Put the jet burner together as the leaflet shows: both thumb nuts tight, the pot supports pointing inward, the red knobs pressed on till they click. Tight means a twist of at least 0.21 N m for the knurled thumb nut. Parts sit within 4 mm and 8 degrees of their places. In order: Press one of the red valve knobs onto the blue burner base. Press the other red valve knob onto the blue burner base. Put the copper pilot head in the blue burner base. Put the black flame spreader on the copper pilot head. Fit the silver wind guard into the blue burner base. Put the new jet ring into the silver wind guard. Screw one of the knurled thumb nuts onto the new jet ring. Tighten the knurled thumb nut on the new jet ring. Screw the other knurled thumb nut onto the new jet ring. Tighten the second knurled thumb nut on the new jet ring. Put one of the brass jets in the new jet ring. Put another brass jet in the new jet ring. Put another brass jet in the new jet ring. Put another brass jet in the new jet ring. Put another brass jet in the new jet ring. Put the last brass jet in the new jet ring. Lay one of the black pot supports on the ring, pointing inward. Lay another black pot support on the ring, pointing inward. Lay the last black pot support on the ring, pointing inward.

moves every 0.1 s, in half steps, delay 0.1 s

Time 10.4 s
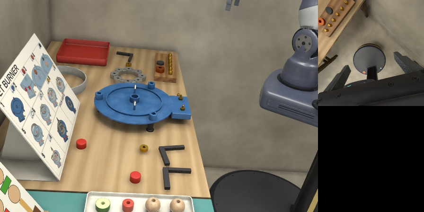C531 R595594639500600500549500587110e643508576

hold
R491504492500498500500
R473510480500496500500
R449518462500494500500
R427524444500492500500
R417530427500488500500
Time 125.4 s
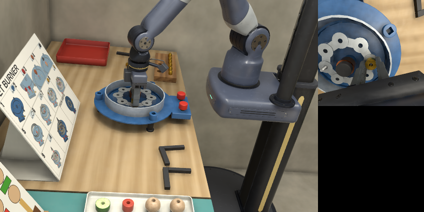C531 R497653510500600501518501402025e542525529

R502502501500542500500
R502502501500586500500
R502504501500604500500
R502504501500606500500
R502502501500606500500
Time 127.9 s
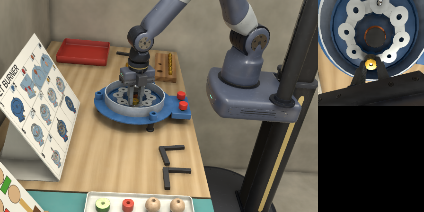C531 R497653510500600500593500537025e542525529

R502502501500606500500
R502502501500606500500
R502502501500606500500
R502502501500606500500
R502502501500600500500
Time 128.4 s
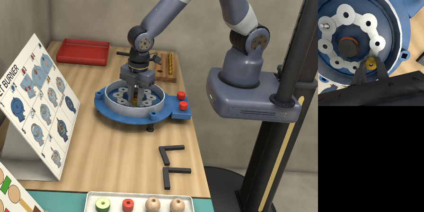C531 R497653510500600500582500443025e542525529

R502502501500564500500
hold
hold
hold
R502502501500502500515
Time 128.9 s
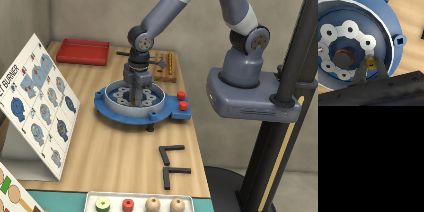C531 R497653510500600500556500417025e542525529

R502502501500502500510
R502502501500500500500
hold
R502498501500476500500
R502498501500434500500
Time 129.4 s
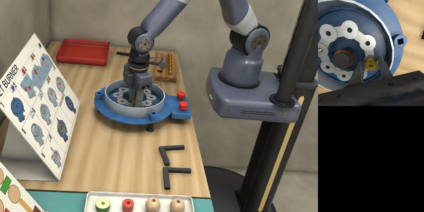C531 R497653510500600501557500418035e542526529

R499498502500406500500
R499498502500396500500
R502498501500394500500
R503498503500396500500
R502500501500396500500
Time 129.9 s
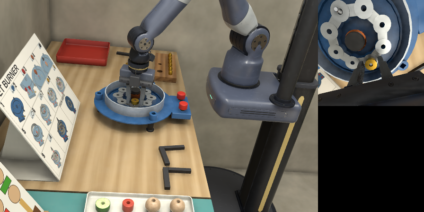C531 R497653510500600501600500492035e542525529

R502500501500394500500
R502498501498396499500
R502498501498394499500
R500498503500394500500
R500500503500394500500
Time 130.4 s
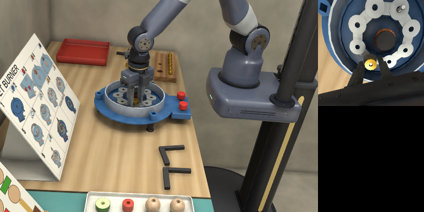C531 R497653510500600500561500579035e542525529

R502500501500396500500
R502500501500398500500
R502498501500398500500
R502498501500394500500
R502498501500394500500
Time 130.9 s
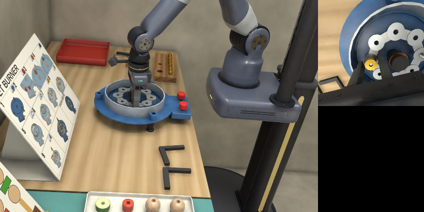C531 R497653510500600500470500595035e542526529

R502498501500394500500
R502498501500396500500
R502500501500394500500
R502500501500394500500
R500498503500394500500
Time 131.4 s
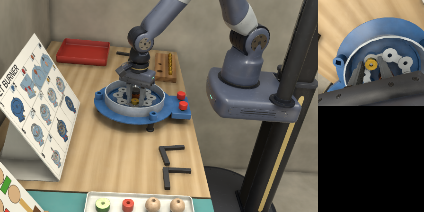C531 R497653510500600500404500527035e542525529

R500498503500396500500
R502500501500396500500
R502500501500396500500
R502498501500396500500
R502498501500394500500
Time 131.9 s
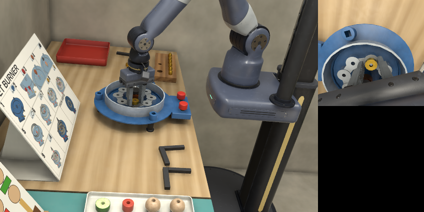C531 R497653510500600501424500435035e542526529

R502498501500396500500
R502500501500420500500
R502500501500458500500
hold
hold
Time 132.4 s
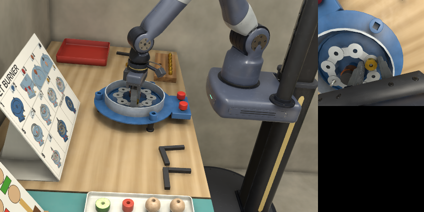C531 R497653510500600501481501402035e542526529

R500498503499502502465
hold
hold
R502498501
R502498501500524500500
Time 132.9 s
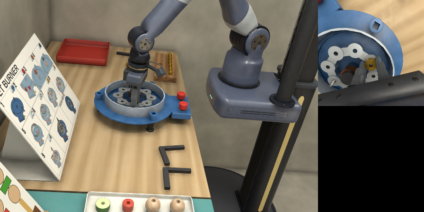C531 R497653510499600500480500402025e542525529

R502498501500564500500
R502498501500594500500
R502498501500604500500
R502498501500604500500
R502498501500604500500
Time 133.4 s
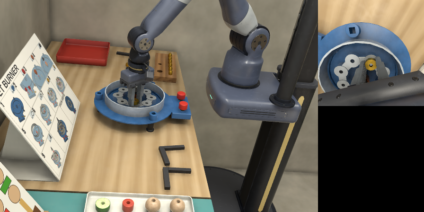C531 R497653510500600501421500439025e542526529

R502498501500604500500
R502498501500604500500
R502498501499606502500
R502498501499606502500
R502498501500606500500
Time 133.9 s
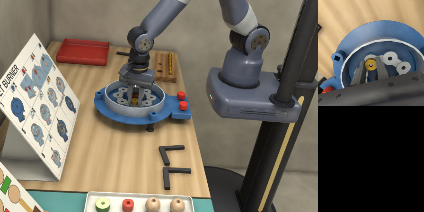C531 R497653510500600501405500531025e542526529

R502498501500606500500
R502498501499604502500
R502498501500604500500
R502498501500606500500
R502498501499604502500
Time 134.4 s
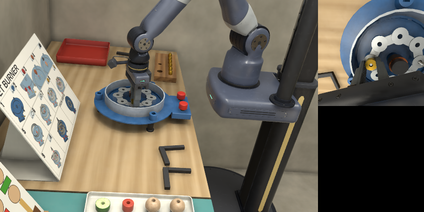C531 R497653510500600501465500594025e542526529

R502498501500606500500
R502498501500604500500
R502498501500606500500
R502498501500604500500
R502498501502604501500
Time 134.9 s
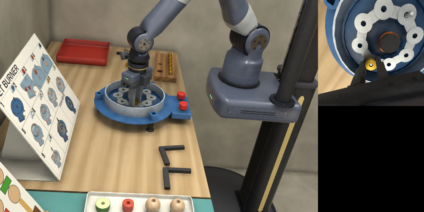C531 R497654510500600500565500576025e542526529

R502498501502606501500
R502498501500604500500
R502498501500604500500
R502498501500606500500
R502498501500604500500
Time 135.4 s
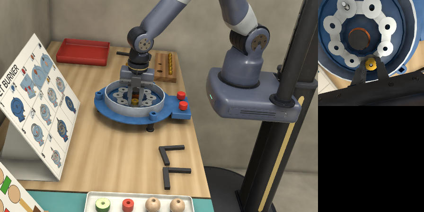C531 R497654510500600500599500488025e542526529

R502498501500606500500
R502498501500604500500
R502498501500580500500
R502498501500542500500
hold
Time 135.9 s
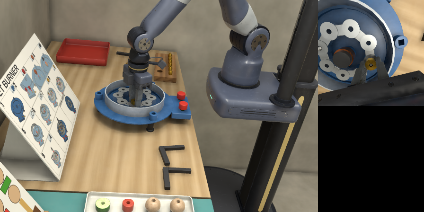C531 R497654510500600500556500417025e542526529

hold
R502498501500500500514
R502498501500500500510
hold
hold
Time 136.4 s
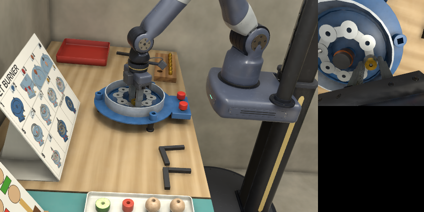C531 R497654510500600500554500416035e542526529

R502500501500492500500
R502500501500456500500
R502498501500418500500
R500498503500400500500
R500498503500394500500
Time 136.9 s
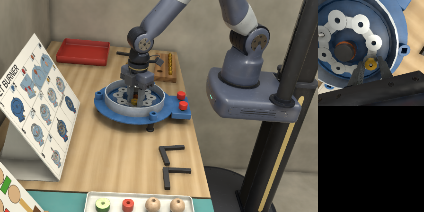C531 R497654510500600501583500445035e542526529

R502500501500394500500
R502500501500396500500
R502498501500394500500
R502498501500396500500
R502498501498394499500
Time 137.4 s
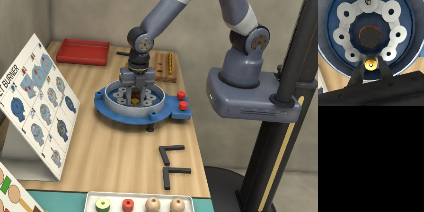C531 R497654510500600501592500540035e542526528

R502500501498396499500
R500500503500396500500
R502498501500394500500
R502498501500398500500
R502498501500396500500
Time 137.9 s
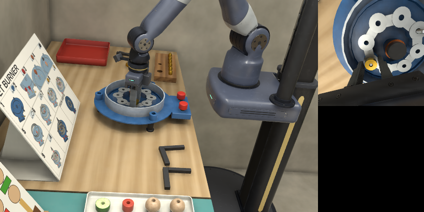C531 R497654510500600501519499598035e542526529

R502498501500394500500
R502498501500396500500
R502500501500394500500
R502500501500394500500
R502498501500394500500
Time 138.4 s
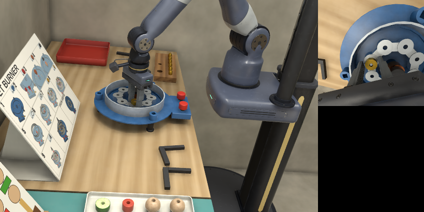C531 R497654510500600501429499571035e542526529

R500498503500394500500
R500498503500396500500
R502500501500394500500
R502500501500396500500
R502498501500394500500
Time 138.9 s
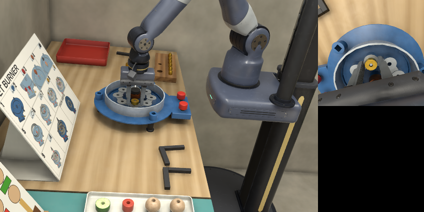C531 R497654510500600500402500480035e542526529

R502498501500394500500
R502498501500396500500
R502500501500396500500
R500498503500402500500
R500498503500440500500
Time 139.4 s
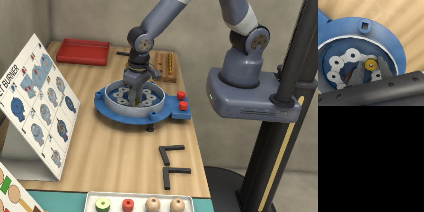C531 R497654510500600501462500408035e542526529

R502498501500478500500
hold
R502500501500500500465
hold
hold
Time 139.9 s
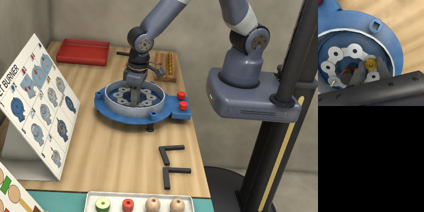C531 R497654510500600501480501402026e542526529

hold
R502498501499508502500
R502498501499544502500
R502498501500582500500
R502498501500600500500
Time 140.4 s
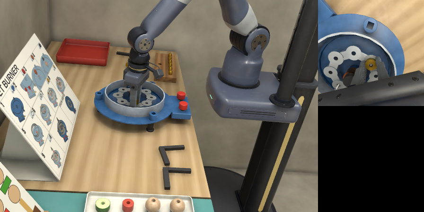C531 R497654510500600501466500406025e542526529

R502498501500604500500
R502498501500604500500
R502498501500604500500
R502498501500604500500
R502498501500604500500
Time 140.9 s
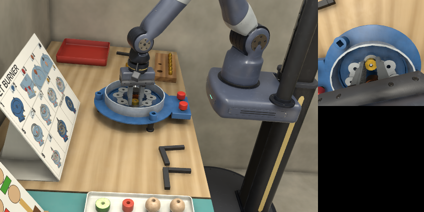C531 R497654510500600501401500483025e542526529

R502498501500606500500
R502498501500604500500
R502498501500606500500
R502498501500604500500
R502498501500604500500
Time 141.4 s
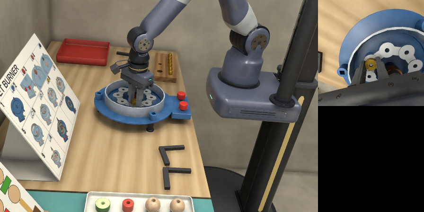C531 R497654510500600500425500566025e542526529

R502498501500604500500
R502498501502606501500
R502498501502604501500
R502498501500604500500
R502498501500606500500
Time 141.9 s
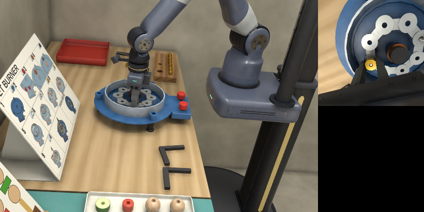C531 R497654510500600500522500598025e542526529

R502498501500606500500
R502498501500604500500
R502498501500606500500
R502498501500604500500
R502498501500604500500
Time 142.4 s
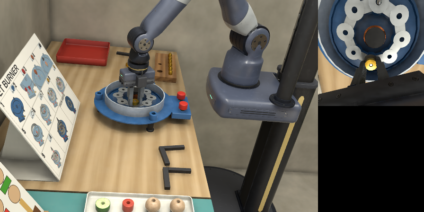C531 R497654510500600500594500535025e542526529

R502498501500604500500
R502498501500606500500
R502498501500604500500
R502498501500606500500
R502498501500596500500
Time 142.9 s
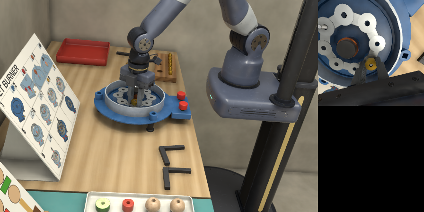C531 R497654510500600500581500442025e542526529

R502498501500562500500
hold
hold
hold
R502498501500500500515
R502498501500500500510
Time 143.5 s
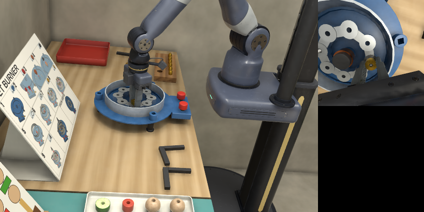C531 R497654510500600500555500416025e542526529

hold
hold
R502500501500476500500
R502500501500434500500
R502498501500406500500
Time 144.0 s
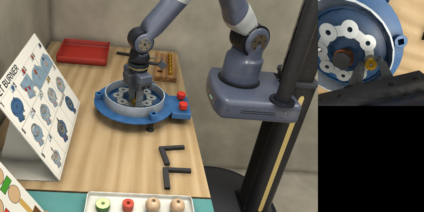C531 R497654510500600500561500420035e542526529

R500498503500398500500
R500498503500398500500
R502500501500396500500
R502500501500394500500
R502498501500396500500
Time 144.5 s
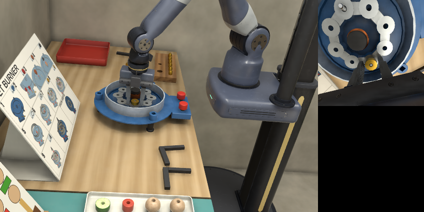C531 R497654510500600501600500501035e542526528

R502498501500396500500
R502498501500394500500
R502500501500394500500
R502498501500394500500
R502498501500396500500
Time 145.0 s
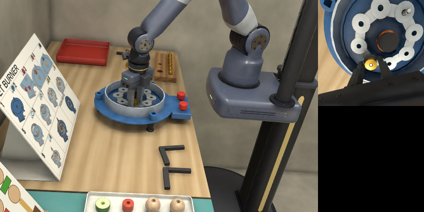C531 R497654510499600501555500584035e542526528

R502498501500396500500
R500500503500394500500
R500500503501396498500
R502498501501394498500
R502498501500396500500
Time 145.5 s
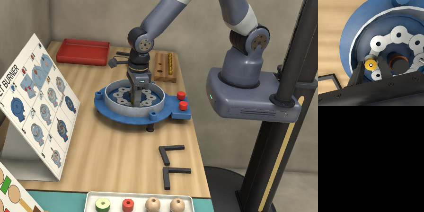C531 R497654510500600501461499592035e542526529

R502498501500394500500
R502500501500394500500
R502500501500396500500
R502498501500396500500
R502498501500396500500
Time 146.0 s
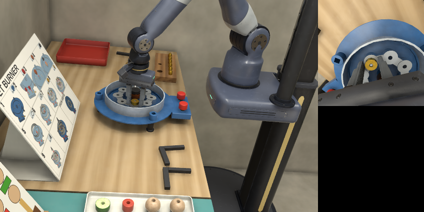C531 R497654510500600501402500518035e542526528

R502498501500394500500
R500500503500396500500
R500498503500394500500
R502498501500398500500
R502498501500396500500
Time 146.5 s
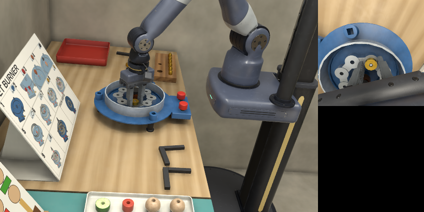C531 R497654510500600501430500428035e542526529

R502500501500418500500
R502500501500460500500
hold
hold
R502498501500500500465
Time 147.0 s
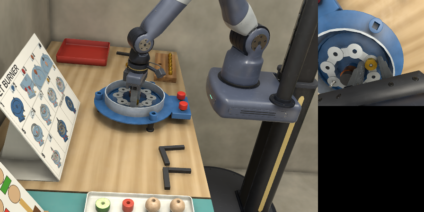C531 R497654510500600501479501402035e542526528

hold
hold
hold
hold
hold
R500498503500524500500
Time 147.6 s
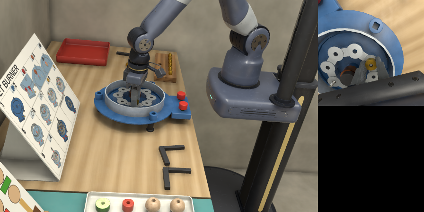C531 R497654510500600501480501402025e542526528

R500498503499566502500
R500498503499594502500
R500498503500604500500
R500498503500606500500
R500498503499606502500
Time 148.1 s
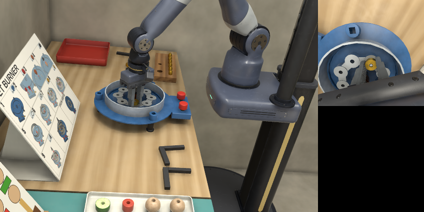C531 R497654510500600501420500439025e542526528

R500498503499602502500
R500498503500606500500
R500498503500606500500
R502498501500608500500
R503498503500606500500
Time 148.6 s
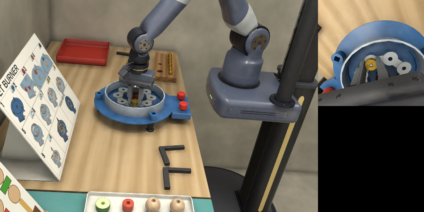C531 R497654510500600500405500532025e541526528

R503498503500604500500
R503498503500604500500
R503498503500606500500
R503498503500604500500
R503498503502606501500
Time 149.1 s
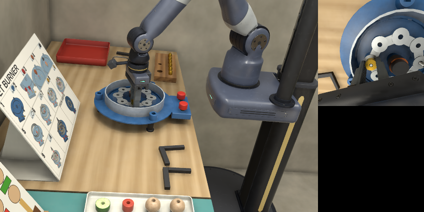C531 R497654510500600500474500597025e541526529

R503498503502604501500
R503498503500604500500
R502498501500606500500
R502498501500606500500
R502498501500606500500
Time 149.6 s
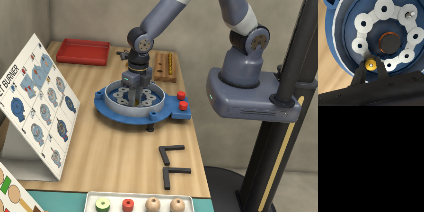C531 R497654510500600500566500575025e541526529

R502498501500606500500
R502498501500604500500
R502498501500606500500
R502498501500606500500
R502498501500606500500
